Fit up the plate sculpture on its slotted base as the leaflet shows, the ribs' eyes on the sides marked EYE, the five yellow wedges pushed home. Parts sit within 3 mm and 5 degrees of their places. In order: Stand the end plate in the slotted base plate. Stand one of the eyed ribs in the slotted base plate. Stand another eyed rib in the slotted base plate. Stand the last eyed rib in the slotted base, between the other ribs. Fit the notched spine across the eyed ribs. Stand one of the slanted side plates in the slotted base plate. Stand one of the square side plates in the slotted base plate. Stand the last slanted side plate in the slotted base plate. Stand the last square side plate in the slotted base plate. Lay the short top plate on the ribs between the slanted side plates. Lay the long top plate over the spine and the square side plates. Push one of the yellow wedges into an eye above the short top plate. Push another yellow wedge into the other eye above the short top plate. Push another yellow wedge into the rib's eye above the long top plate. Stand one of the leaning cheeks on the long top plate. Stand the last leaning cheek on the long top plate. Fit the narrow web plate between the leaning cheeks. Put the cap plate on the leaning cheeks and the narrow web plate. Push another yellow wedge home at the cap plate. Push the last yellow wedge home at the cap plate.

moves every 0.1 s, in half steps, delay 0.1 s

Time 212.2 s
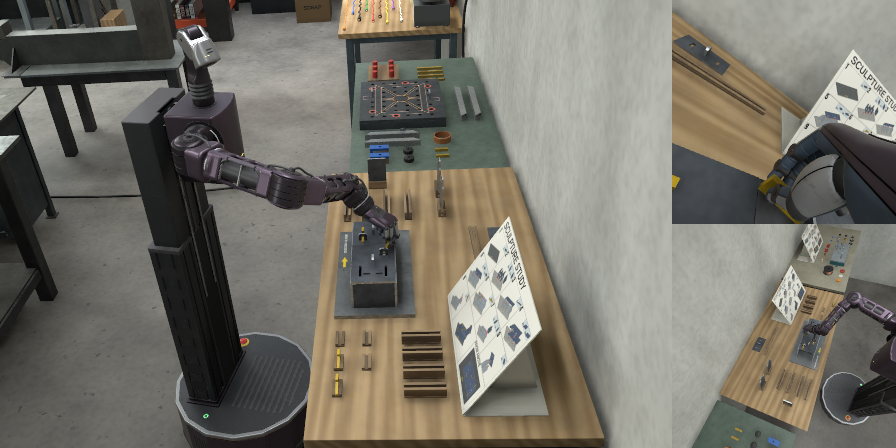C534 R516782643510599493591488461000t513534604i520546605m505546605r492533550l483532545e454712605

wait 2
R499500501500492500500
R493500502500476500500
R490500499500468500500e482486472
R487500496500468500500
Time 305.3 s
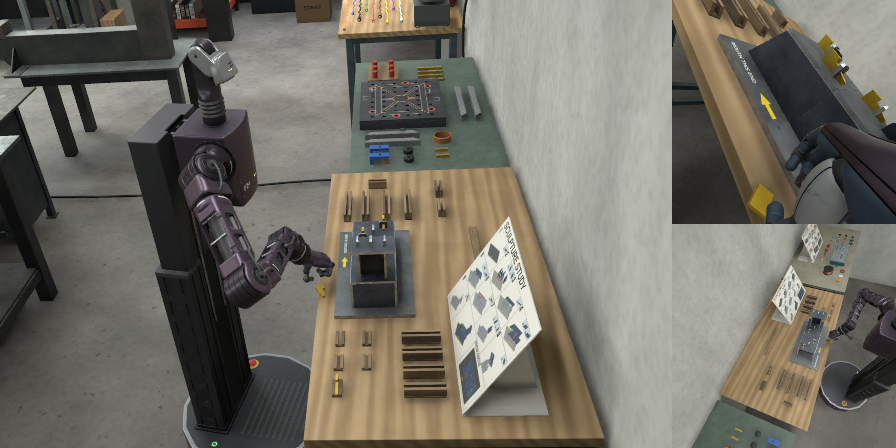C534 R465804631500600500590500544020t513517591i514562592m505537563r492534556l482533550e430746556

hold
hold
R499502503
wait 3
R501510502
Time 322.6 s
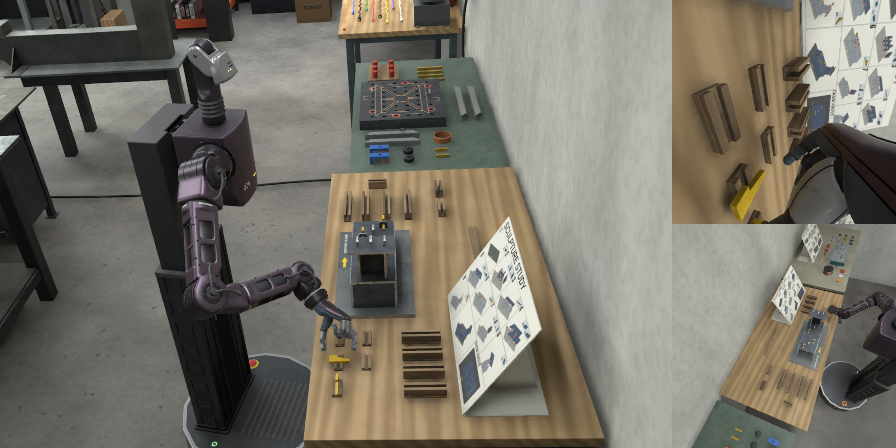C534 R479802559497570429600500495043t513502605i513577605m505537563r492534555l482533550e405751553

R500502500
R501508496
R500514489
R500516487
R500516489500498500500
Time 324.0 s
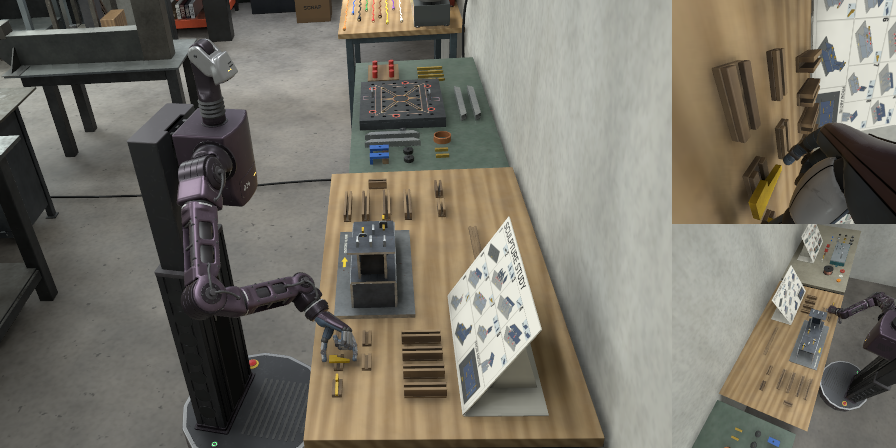C534 R479808555497569428600500496043t513502605i513577605m505537563r492534555l482533550e404752554

hold
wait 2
Rt500504500i500494500
hold
Ri500494500
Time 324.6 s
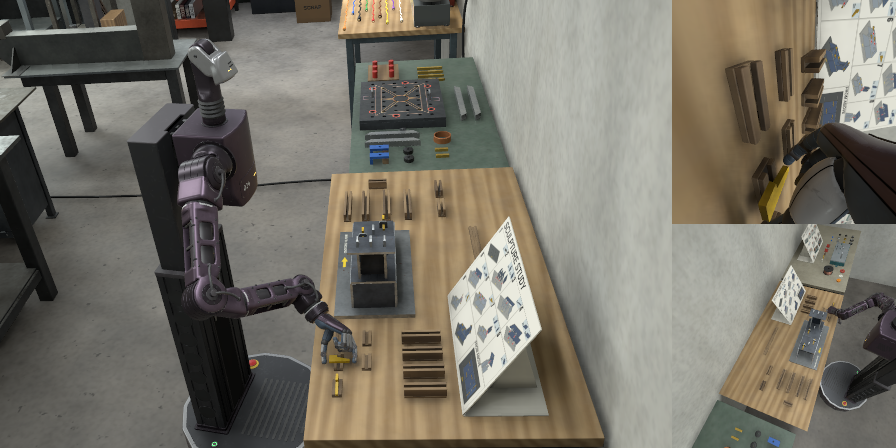C534 R478809555497569428600500496038t513504605i513573605m505537563r492534555l482533550e404752554

Rt500503500i500494500
Rt500503500i500495500
Ri500495500
Rt500501500i500497500m500500499
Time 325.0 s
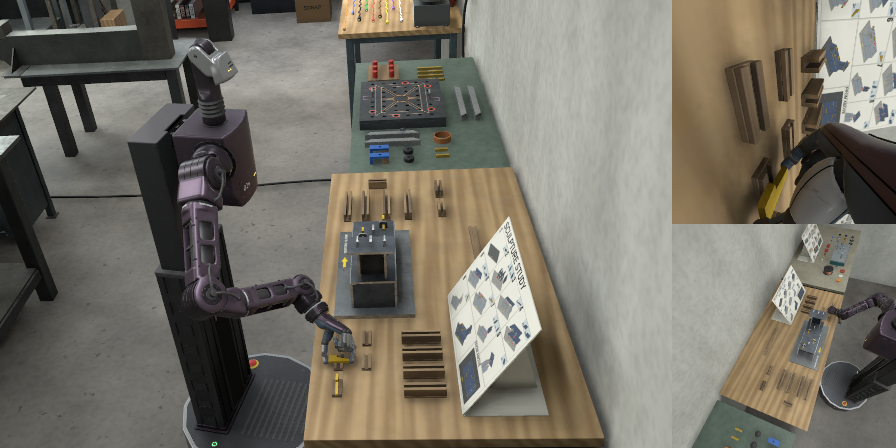C534 R478809555497569428600500496033t513506605i513567605m505537562r492534555l482533550e404752554

Rt500507500i500493500m500500498r500500499l500500499
Rt500513499i501488498m500500497r500500497l501500498
Rt500514499i501487498
Rt500515499i501486498m500500497l501500498
Rr500500498l501500498
Rm500500497r500500498
Rr500500498l500500498
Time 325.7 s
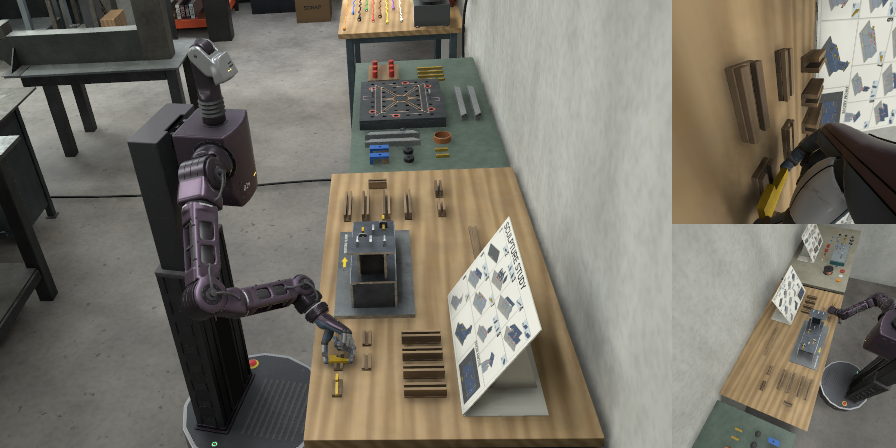C534 R478809555497569428600500496032t513507605i513567605m505537557r492534550l482533545e404752554

hold
Rm500500498r500500498l500500498
hold
hold
Rm500500498r500501499l501499501
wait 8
R501490502
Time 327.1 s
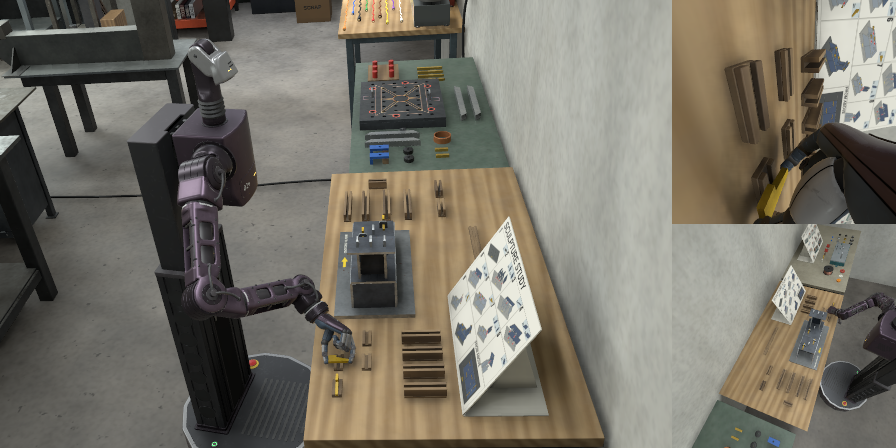C534 R478809555497569428600500496032t513507605i513567605m505537553r492534548l483532545e404752554

R500482500503500501500
R503472497509504501500
R508470493515508499500
R511472490523512498500
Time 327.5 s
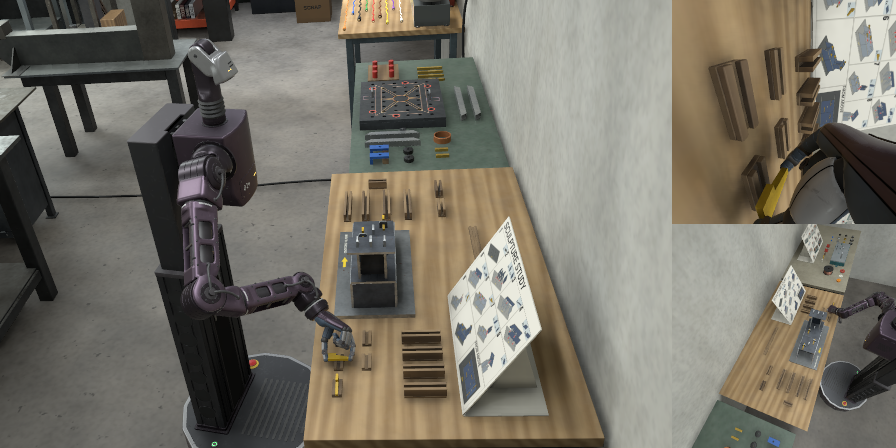C534 R479804555495573432600500494032t513507605i513567605m505537553r492534548l483532545e404749552

R512478487526514497500
R514484486528514496500
R514488484528514496500
R512492485528514496500
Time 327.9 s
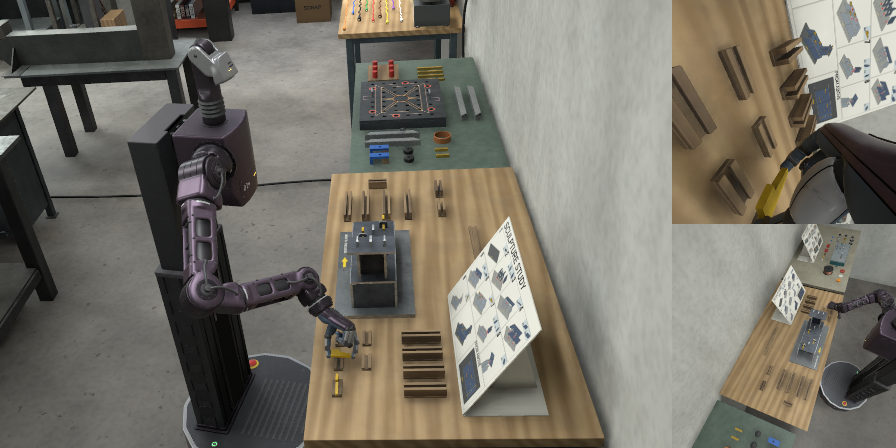C534 R482802552491585448599500484032t513507605i512567605m505537553r492534548l483532545e404745550

R512494485530514494500
R514496484530514494500
R514498484528514494500
R512498485527514492500
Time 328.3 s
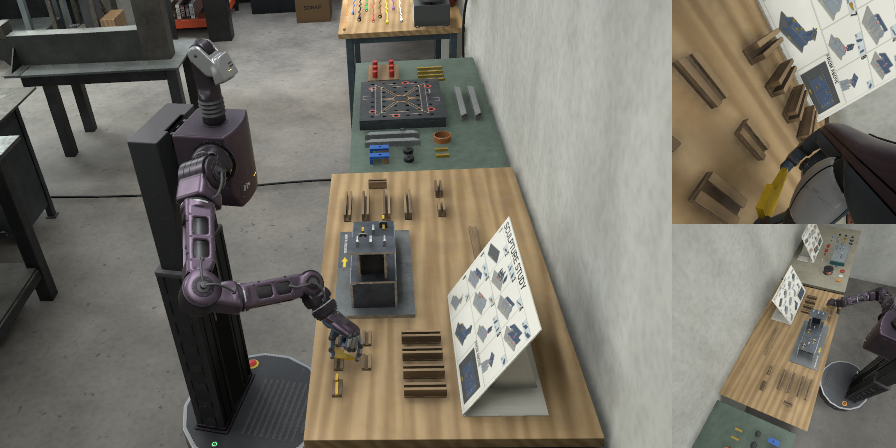C534 R484801549490594467597501475032t513507605i512567605m505537553r492534548l483532545e404743548

R512498485528514490500
R512498485528512490500
R512498485528514490500
R510498486526514490500e497486492
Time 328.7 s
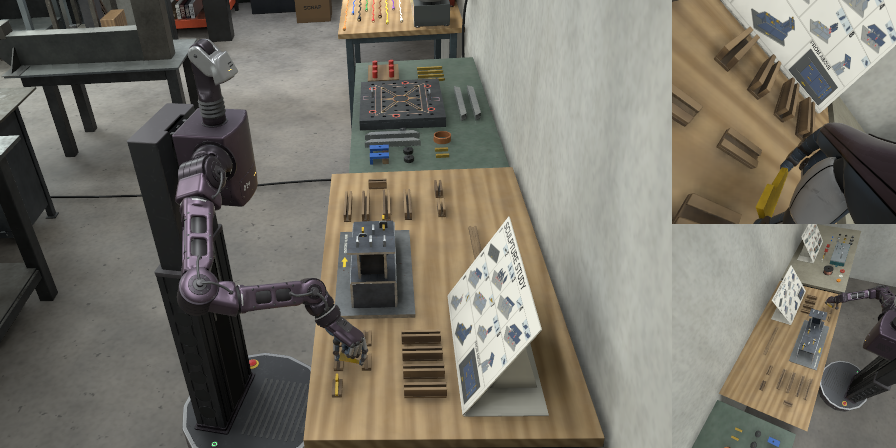C534 R486801547494599484594500467032t513507605i512567605m505537553r492534548l483532545e403741547

R510498486526514490500
R512498485526514489500
R511498483527514486500
R510500486527514486500
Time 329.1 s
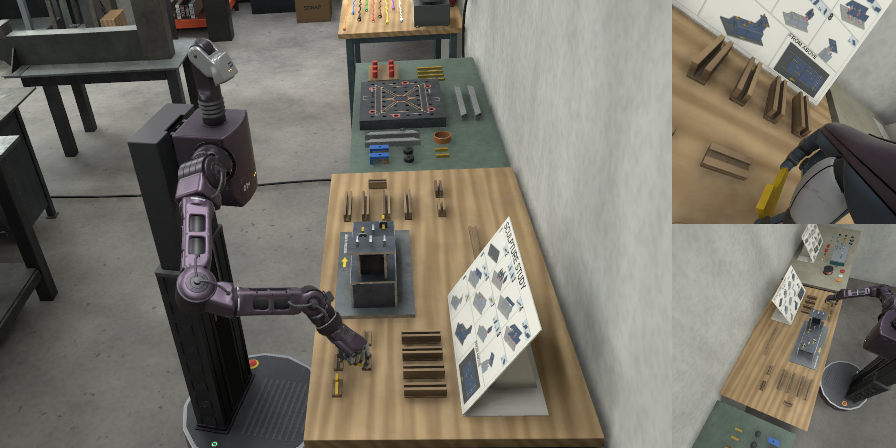C534 R489801544502600506590501457032t512507605i512567605m505537553r492534548l483532545e402739546

R510500486525514487500
R510500486525514487500
R510500486525514487500
R509500488524514485500
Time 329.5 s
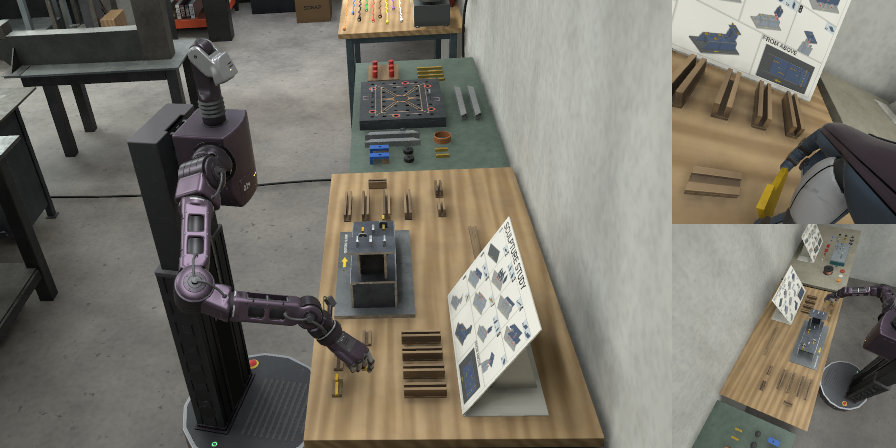C534 R491801541513596523585501448032t512507605i512567605m505537553r492534548l483532545e402739546

R509500488524514483500
R509502488524514483500
R510504486524514483500
R510506486524514483500
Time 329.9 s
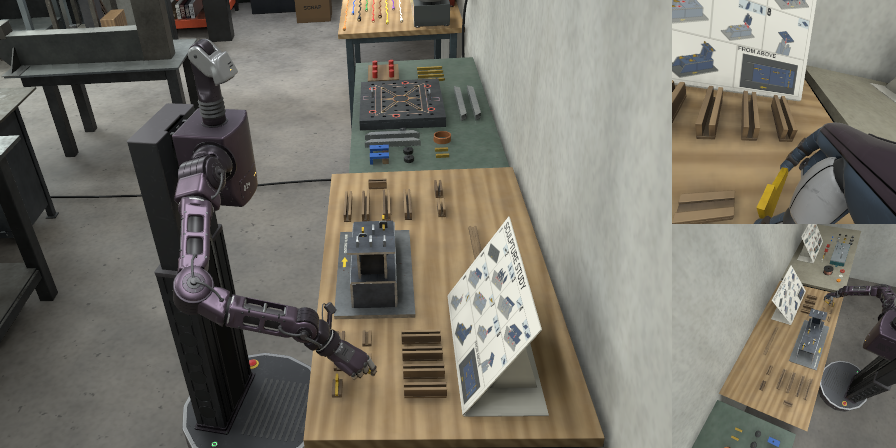C534 R494801539525590535581501441032t512507605i512567605m505537553r492534548l483532545e401740547

R510508486521514482500
R509512488521514482500
R509518490521514482500
R509524490519512482500
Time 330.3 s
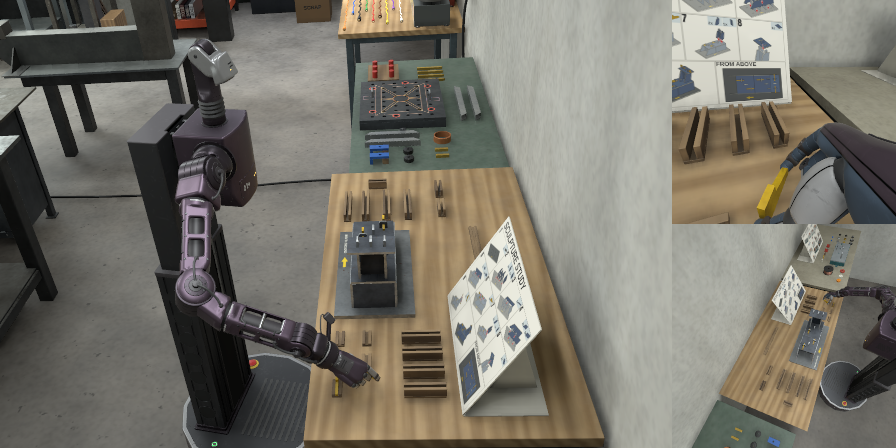C534 R496803536539580546575501434032t512507605i512567605m505537553r492534548l483532545e402744549

R508530493515510484500
R503528497509506490500
R500524500
hold
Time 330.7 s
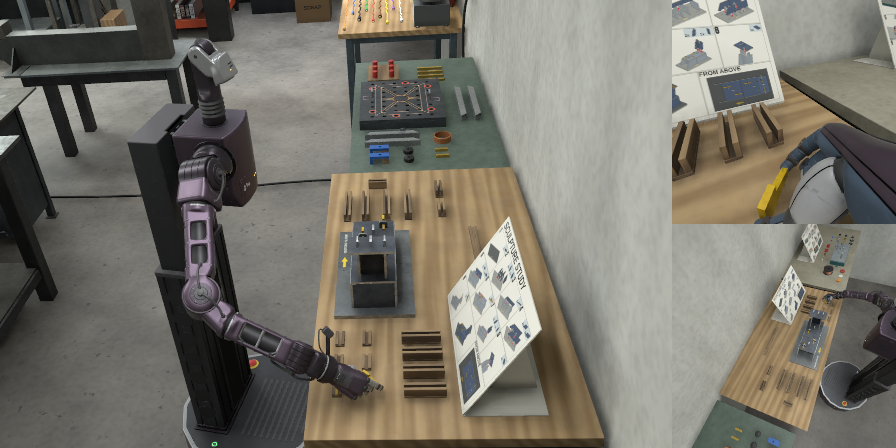C534 R497809534549571550571501430032t512507605i512567605m505537553r492534548l483532545e404753554

hold
hold
hold
hold
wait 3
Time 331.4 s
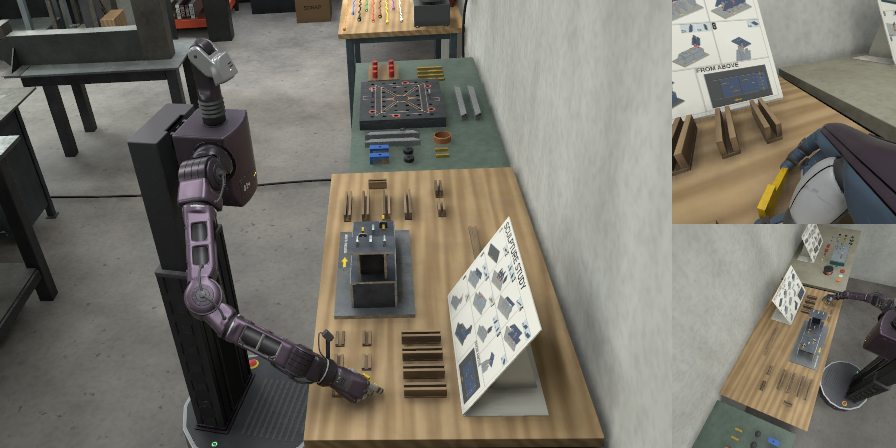C534 R498810534549571550571501430032t512507605i512567605m505537553r492534548l483532545e404753555

R499498504
R499502504
R499504503
R501506502
R501508502
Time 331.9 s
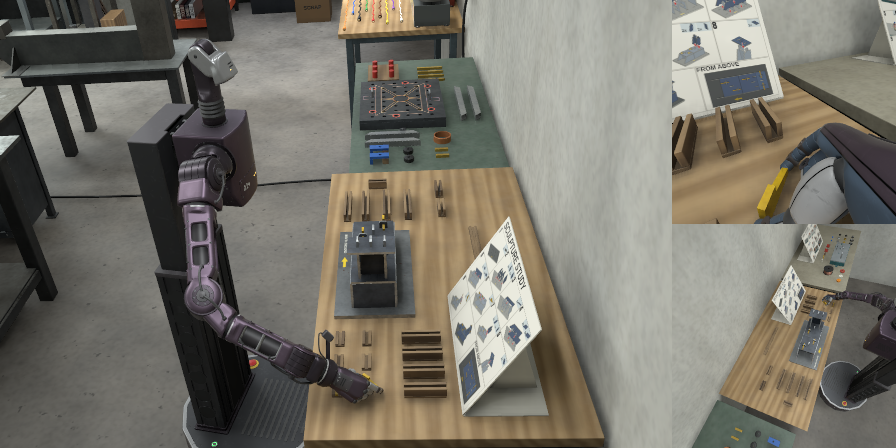C534 R497810534549571550571501430032t513507605i513566605m505537553r492534548l483532545e404753555

R501498502
Rt500512499l500500501
R501498502
hold
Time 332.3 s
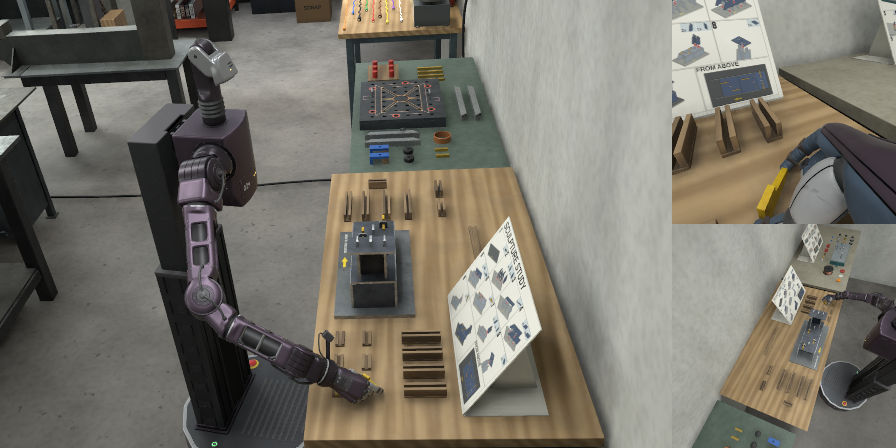C534 R498810534549571550571501430032t512506605i513566605m505537553r492534548l483532546e404753555

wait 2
Rt501508500i501492499
Rt500502500i500498500
Rt500498500i500502500
Rt500497500i500504500
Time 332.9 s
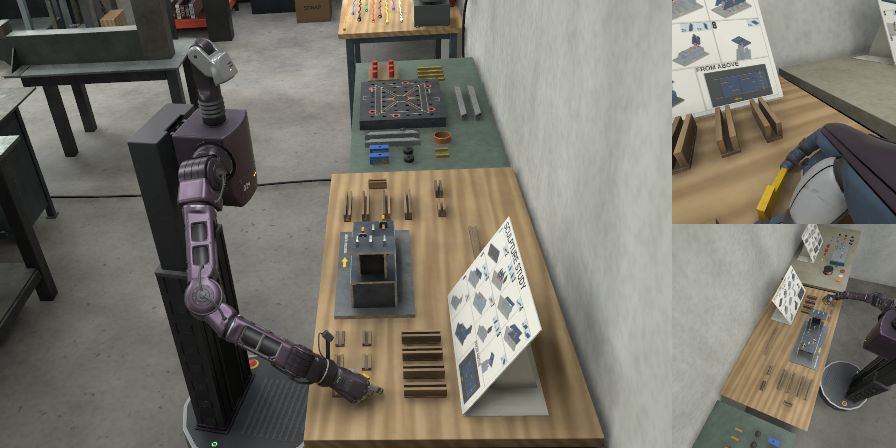C534 R497810534549571550571501430034t512505605i513567605m505537553r492534548l483532546e404753555

Rt500494500i500509500m500500501r500500501
Rt500493500i500513500m500500505l500500502
Rt500497500i500510500m500499506r499501504l500500503
Ri500504500m500500505r499500504
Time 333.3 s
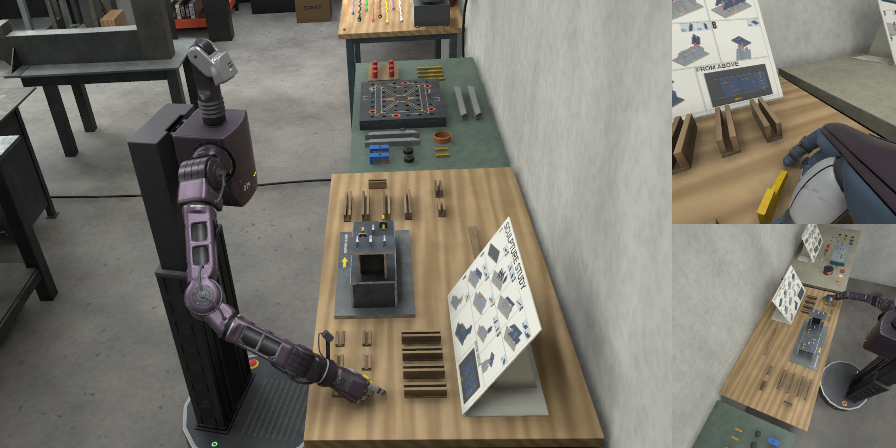C534 R497810534549571550571501430047t512499605i513580605m505536559r492535551l482532548e404753555

Ri500499500m500500504r500500502l500501502
Rt500501500r500500502
Rm500500502
Rr500500502l500500501
hold
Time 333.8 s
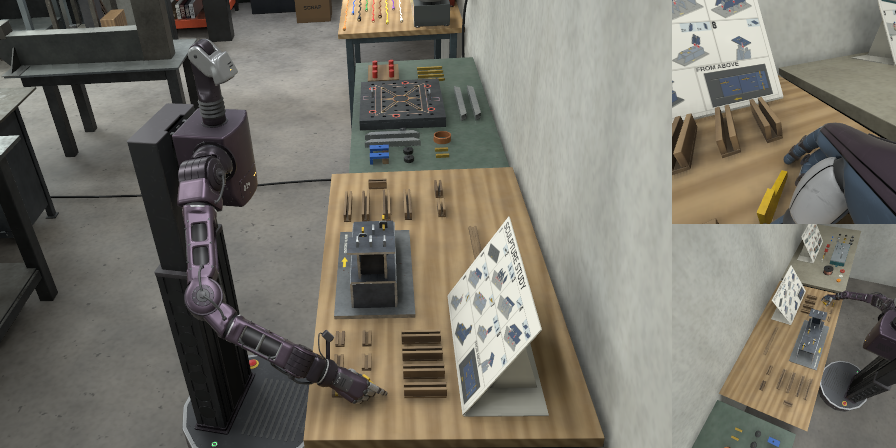C534 R497810534549571550571501430045t512500605i513579605m505536562r492535555l482532550e404753555

hold
Rr500499501
R499494503
R499488503
R501482502
R501474504
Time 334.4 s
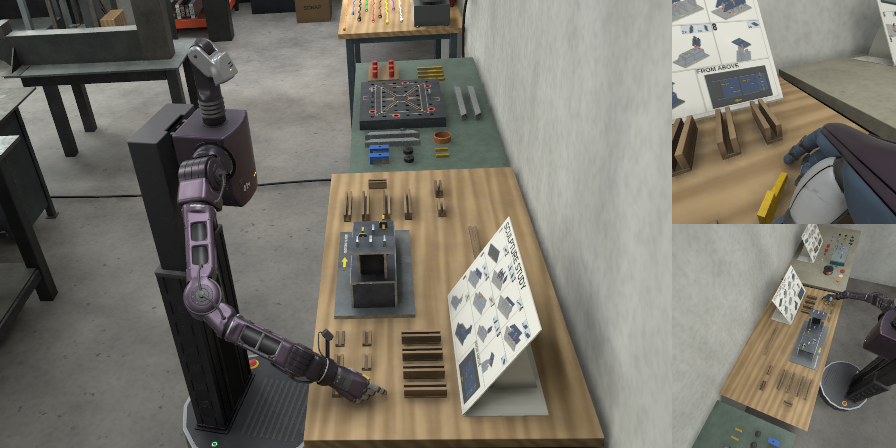C534 R497809534549571550571501430045t512500605i513579605m505536562r492534555l482532550e403752554

R501466502
R499462503
R499460503
R499464504
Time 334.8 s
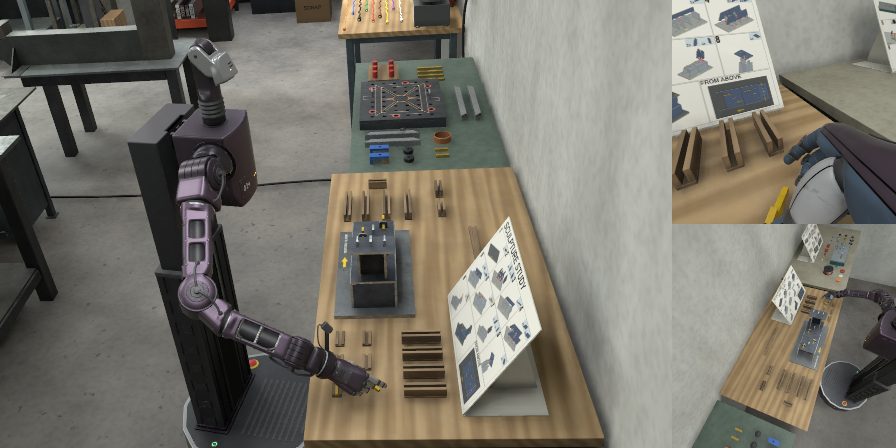C534 R497802534549571550571501430045t512500605i513579605m505536562r492534555l482532550e401746550

R501478502
hold
hold
hold
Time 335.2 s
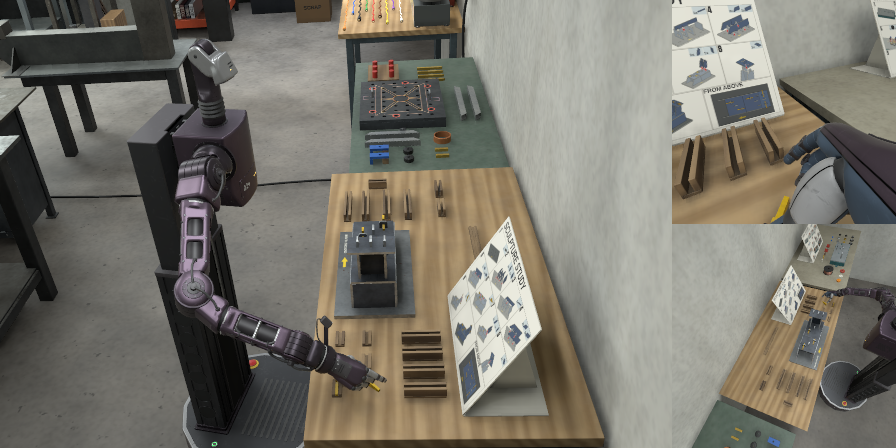C534 R497799534549571550571501430045t512500605i513579605m505536562r492534555l482532550e400744549

hold
Rt500499500i501502500m500500506
Rt500495500i504506500m499504522
Rt500492499i506509499m499524537
Rt500492499i506508499m501545534
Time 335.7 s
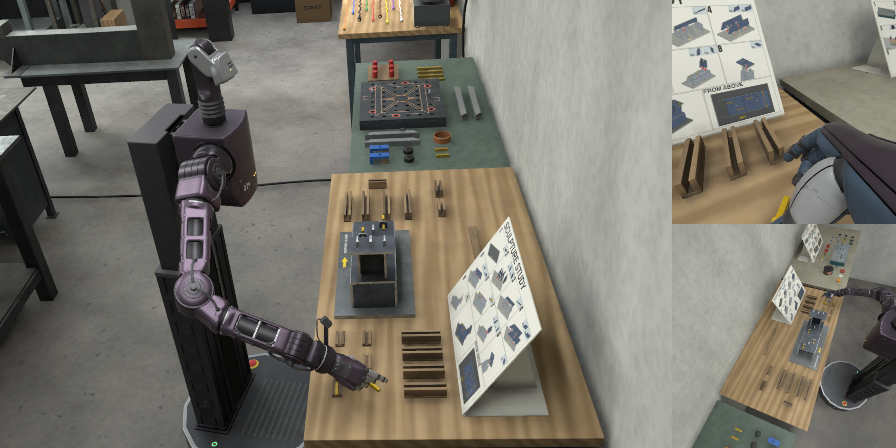C534 R497799534549571550571501430055t512495604i517585605m504541586r492534555l482532550e400744549

Rt500494499i502504499m502543519
Ri501501500m500531505
Rm500515500
Ri501500500
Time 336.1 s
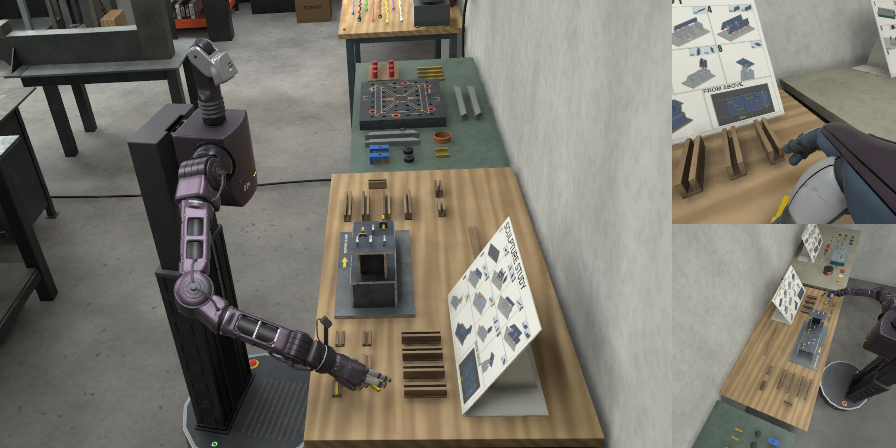C534 R497799534549571550571501430081t512489603i519589604m505587605r492534555l482532550e400744549

hold
R501498504498496501500t500513501i500493501m500491500
R501496504492478507500t500516501i500488500m500487500
R502496506485462512500t500514501i500490500m500488500
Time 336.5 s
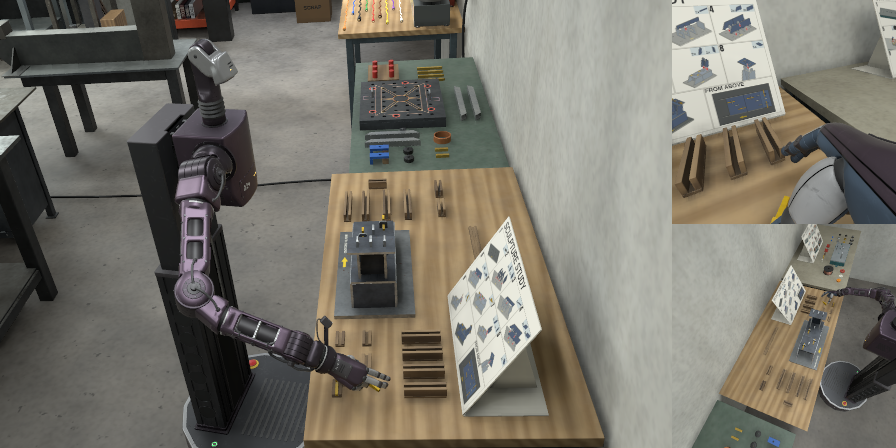C534 R497799534545573551575501434069t512500605i520581607m505581605r492534555l482532550e401745549

R505496507481454513500t500512500i500494499m500488500
R503496508481452511500t500514500i500491499m500488500
R503494508480452509500t500513500i500489500m500488500
R501496508477452508500t500511500i500489500m500488500
